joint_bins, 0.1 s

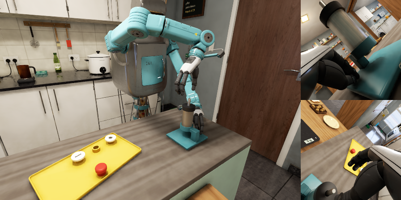R joints 113 15 -116 75 92 -106 148, 534 -192 248, 1 0 -100, -6 -100 0, 70, tips 15 4 124, 24 89 125, 6 89 126. L joints 41 1 -59 57 8 -4 24, 571 -118 26, 44 -44 -78, -55 55 -62, 0, tips 13 -48 122, 22 -51 126, 4 -51 127. Torso joints 348. Base. Camera 868 -727 437, -67 64 -36, 69 73 1

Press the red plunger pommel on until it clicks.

132 139 122 140 126 133 126 188 128 128 128 128 128 128 128 128 128 128 129 128 130 128 127 128 0 128 128 128 128 128 128 128 128 128 127 128 128 128
